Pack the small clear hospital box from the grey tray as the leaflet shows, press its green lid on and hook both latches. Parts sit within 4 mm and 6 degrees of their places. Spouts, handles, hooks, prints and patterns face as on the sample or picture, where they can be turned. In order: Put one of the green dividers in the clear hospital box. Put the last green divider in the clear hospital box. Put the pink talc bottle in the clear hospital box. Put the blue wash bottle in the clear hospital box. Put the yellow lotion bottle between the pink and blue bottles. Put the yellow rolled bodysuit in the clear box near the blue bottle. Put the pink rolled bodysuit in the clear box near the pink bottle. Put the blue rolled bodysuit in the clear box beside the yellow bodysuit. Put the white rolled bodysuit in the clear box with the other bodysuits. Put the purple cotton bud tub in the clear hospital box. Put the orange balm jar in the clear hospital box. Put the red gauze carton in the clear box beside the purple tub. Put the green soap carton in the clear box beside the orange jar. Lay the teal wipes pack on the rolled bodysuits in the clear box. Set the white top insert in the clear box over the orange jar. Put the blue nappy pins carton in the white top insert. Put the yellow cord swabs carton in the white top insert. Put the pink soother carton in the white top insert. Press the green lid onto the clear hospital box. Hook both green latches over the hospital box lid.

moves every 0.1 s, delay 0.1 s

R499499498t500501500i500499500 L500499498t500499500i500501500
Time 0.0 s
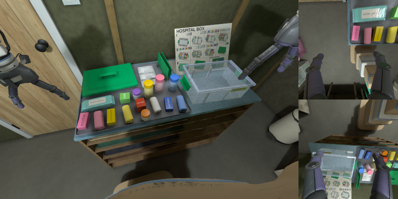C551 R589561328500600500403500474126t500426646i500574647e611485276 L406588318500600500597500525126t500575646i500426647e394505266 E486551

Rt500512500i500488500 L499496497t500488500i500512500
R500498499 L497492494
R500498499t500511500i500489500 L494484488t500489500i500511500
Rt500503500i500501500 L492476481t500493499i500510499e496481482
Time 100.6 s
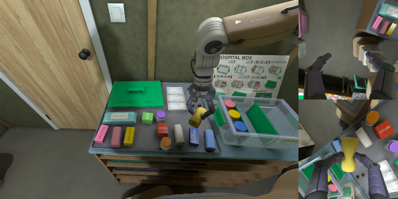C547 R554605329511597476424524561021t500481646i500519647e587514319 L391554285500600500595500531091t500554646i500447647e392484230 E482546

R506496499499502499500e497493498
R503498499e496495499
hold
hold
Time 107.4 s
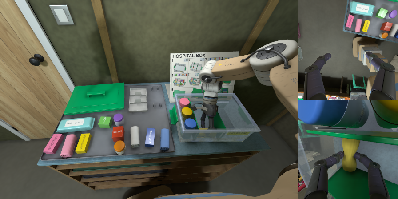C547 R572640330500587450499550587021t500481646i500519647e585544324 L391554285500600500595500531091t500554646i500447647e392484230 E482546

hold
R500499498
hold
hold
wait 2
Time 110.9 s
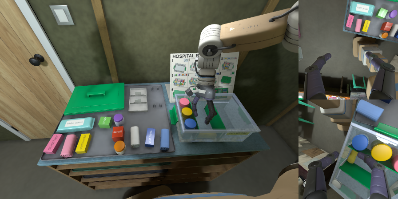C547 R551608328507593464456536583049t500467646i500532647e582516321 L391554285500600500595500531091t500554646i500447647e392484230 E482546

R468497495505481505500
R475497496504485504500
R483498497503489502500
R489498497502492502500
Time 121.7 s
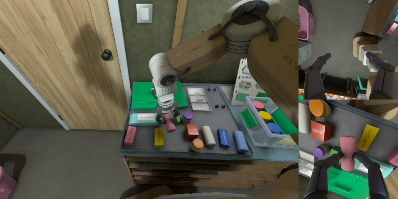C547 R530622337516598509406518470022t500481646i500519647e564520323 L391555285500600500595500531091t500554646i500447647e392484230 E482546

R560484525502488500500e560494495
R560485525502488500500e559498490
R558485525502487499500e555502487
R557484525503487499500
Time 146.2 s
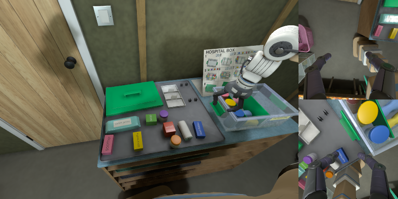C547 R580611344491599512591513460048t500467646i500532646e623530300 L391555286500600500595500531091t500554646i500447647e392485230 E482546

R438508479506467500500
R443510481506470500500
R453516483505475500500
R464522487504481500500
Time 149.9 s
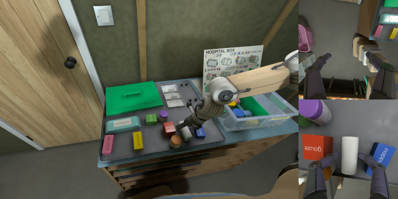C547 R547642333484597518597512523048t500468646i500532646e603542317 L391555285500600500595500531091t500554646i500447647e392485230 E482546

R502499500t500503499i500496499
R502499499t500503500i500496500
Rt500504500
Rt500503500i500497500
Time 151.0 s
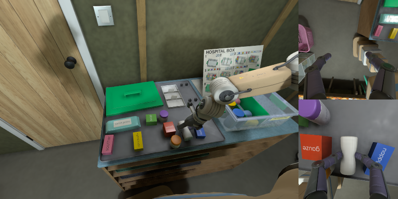C547 R548642334484597518597512523028t500477645i500522646e604542317 L391555285500600500595500531091t500554646i500447647e392485230 E482546

Ri500497499
Ri500497499
Rt500503499i500496499
hold
hold
Rt500502500
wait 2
Rt500502500i500497500
R500497499
R500493499
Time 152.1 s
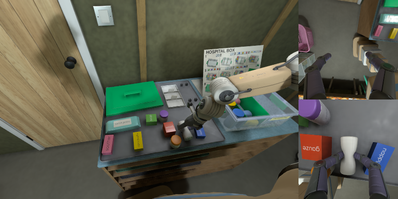C547 R548642334484597518597512523021t500481646i500519646e604542317 L391555285500600500595500531091t500554646i500447647e392485230 E482546

R500487499t500502499
R500476499t500502500i500498500
R500466499t500501500i500499500
R500458499
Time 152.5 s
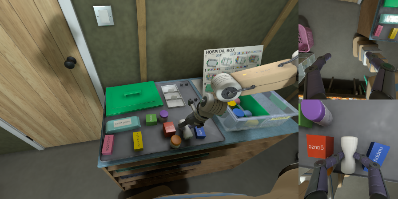C547 R548637334484597518597512523020t500481645i500518646e605539316 L391555285500600500595500531091t500554646i500447647e392485230 E482546

R501454499e505472494
R506453501499503499500i500499500e506472492
R512456504498507499500e510476489
R522464509497513499500
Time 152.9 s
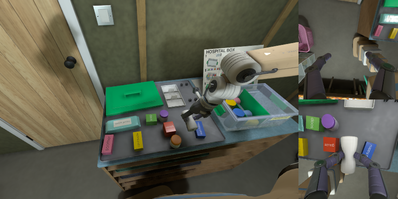C547 R549615334484597518597512520021t500481646i500519647e610526311 L391554285500600500595500531091t500554646i500447647e392484230 E482546

R531474514497518499500
R541484518497524499500
R550491522497529499500
R555496524497532498500
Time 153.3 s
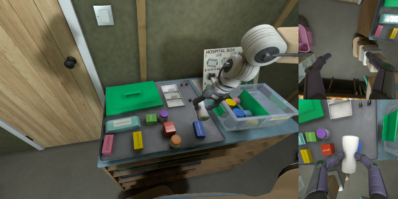C547 R562606340489598518599512495021t500481646i500519647e616524306 L391554285500600500595500531091t500554646i500447647e392484230 E482546

R557498525498533498500
R556499524499532498500e505501495
R557499525500533497500
R556498525501533497500
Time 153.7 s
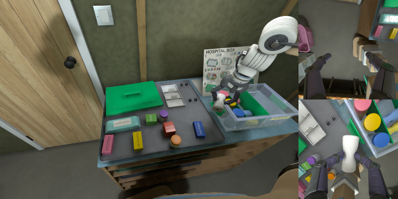C547 R589605353500599516582509443021t500481646i500519647e621527301 L391555285500600500595500531091t500554646i500447647e391485230 E482546

R556498524502532497500
R555498524503531496500
R551498523503529496500
R546498521504527497500
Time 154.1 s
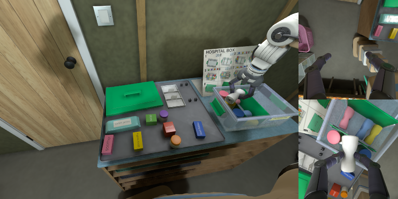C547 R614605364511598515547508412021t500481646i500519647e619527304 L391555285500600500595500531091t500554646i500447647e391485230 E482546

R539499517504522497500
R531501513504518497500
R522502510503513497500
R513504506502508498500
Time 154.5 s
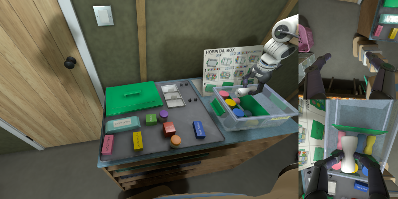C547 R629606371517597515517512402021t500481646i500519647e613529309 L391555285500600500595500531091t500554646i500447647e391485230 E482546

R507505502
R503504500501501499500
R500501499
hold
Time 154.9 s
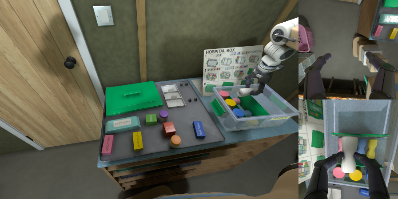C547 R633608372519597515512513402021t500481646i500519647e612530310 L391555285500600500595500531091t500554646i500447647e391485230 E482546

R499499498
hold
hold
hold
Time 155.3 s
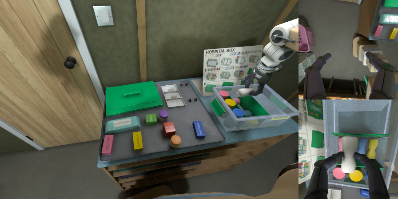C547 R632609373519597515512513402021t500481646i500519647e613530310 L391555285500600500595500531091t500554646i500447647e391485230 E482546

hold
R499497498
R498497497
hold
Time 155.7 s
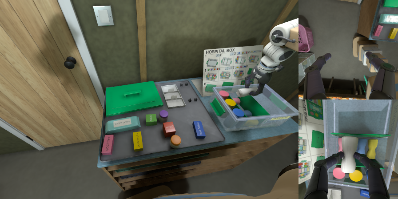C547 R632609372519597515512513402021t500481646i500519647e613530310 L391555285500600500595500531091t500554646i500447647e391485230 E482546

hold
hold
hold
hold
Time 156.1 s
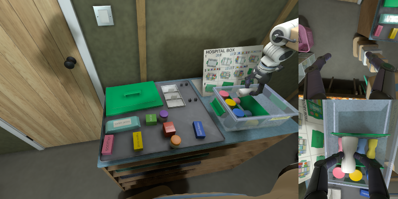C547 R632609372519597515512513402021t500481646i500519647e613530310 L391555285500600500595500531091t500554646i500447647e391485230 E482546

hold
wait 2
R500503498
R500509499500501500500
R500518499
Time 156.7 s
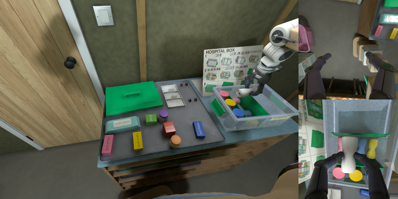C547 R632610372519597515512513402021t500481646i500519647e613531310 L391555285500600500595500531091t500554646i500447647e391485230 E482546

R499527499
R499535498
R499539498
R499536498
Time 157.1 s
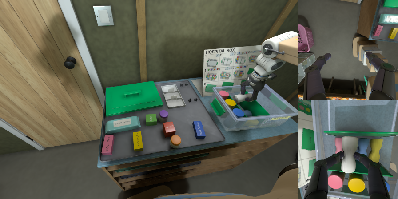C547 R632622372520597514511512401021t500481646i500519647e612537311 L391555285500600500595500531091t500554646i500447647e391485230 E482546

R499531498
R499523498
R500516498
R499511499
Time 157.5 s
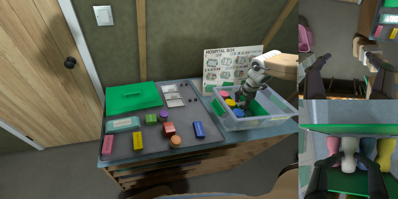C547 R632637372520597514511512401021t500481646i500519647e609545313 L391555285500600500595500531091t500554646i500447647e391485230 E482546

R499507499
R499504498
R500501498
hold
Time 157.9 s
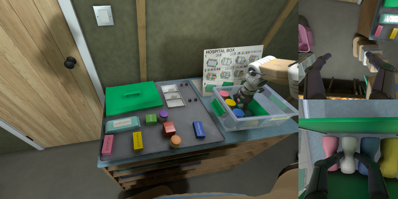C547 R632641372519597515511513401021t500481646i500519647e607548314 L391555285500600500595500531091t500554646i500447647e391485230 E482546

R499498498
hold
hold
Ri500499500
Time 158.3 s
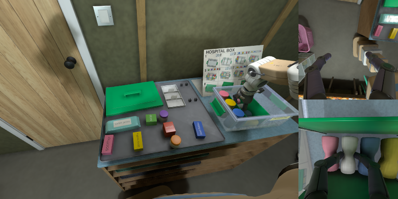C547 R633641372519597515511513401021t500481646i500519647e607548314 L391555285500600500595500531091t500554646i500447647e391485230 E482546

Rt500498500i500501500
Rt500494500i500505500
Rt500492500i500507500
Rt500493500i500507500
Rt500496500i500506500
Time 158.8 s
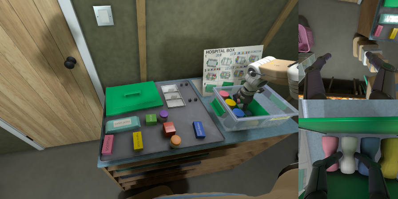C547 R633641372519597515511513401032t500475646i500523647e607548314 L391555285500600500595500531091t500554646i500447647e391485230 E482546

Ri500505500
hold
hold
Ri500502499
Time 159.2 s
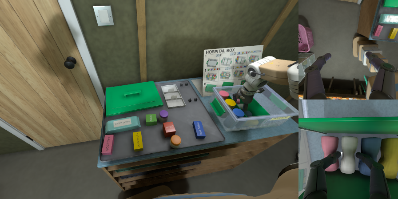C547 R633641372519597515511513401039t500472646i500528647e607548314 L391555285500600500595500531091t500554646i500447647e391485230 E482546

Ri500501499
hold
Ri500499500
R499497498
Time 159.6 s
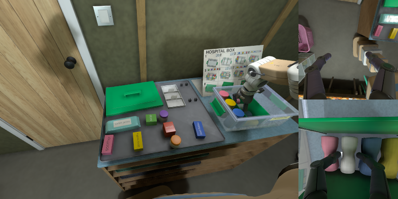C547 R633641372519597515511513401040t500472646i500529646e607548314 L391555285500600500595500531091t500554646i500447647e391485230 E482546

R499493498
R499485498
R499473498i500499501
R499462498
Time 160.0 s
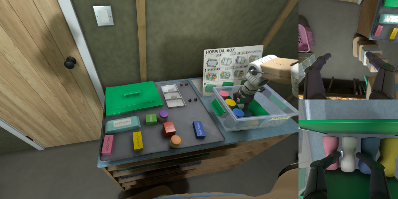C547 R632639372519597515511513401039t500472646i500528646e609546313 L391555285500600500595500531091t500554646i500447647e391485230 E482546

R499454498
R496451498500499500500t500494500i500506500
R488456496499497501500t500488500i500512500
R478464494499494501500
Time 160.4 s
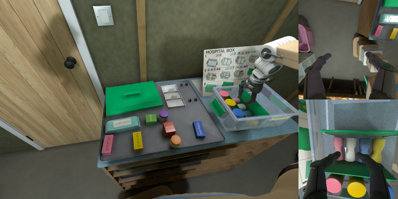C547 R632621372519597516512514402040t500471646i500528647e613536310 L391555285500600500595500531091t500554646i500447647e391485230 E482546

R463474492499490501500
R451485491499486501500
R441493489499483502500t500499500
R436498488499482502500
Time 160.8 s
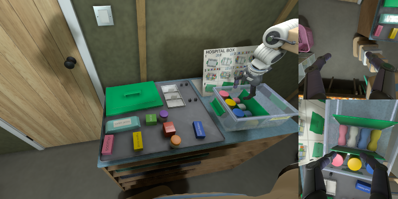C547 R614609369515597518530513405061t500461646i500539647e616530307 L391555285500600500595500531091t500554646i500447647e391485230 E482546

R435500488499482502500e490496508
R434501488500482503500e486495511
R434501488500482503500e481495514
R433501487500481503500
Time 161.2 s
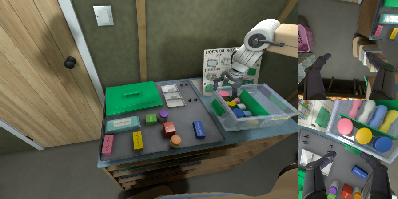C547 R586609365507598521553514417062t500460646i500539647e611528311 L391555285500600500595500531091t500554646i500447647e392485230 E482546

R433501487501481502500
R435501488501481502500
R435501488501481502500
R435501488502482502500
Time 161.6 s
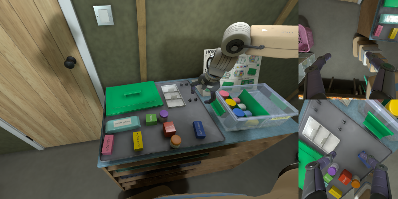C547 R561610360500597523572516433062t500460646i500539647e603527316 L391554285500600500595500531091t500554646i500447647e392484230 E482546

R438502488503483502500e462498515
R441505489503483501500e461498513
R451511490502486501500
R462518492502489501500
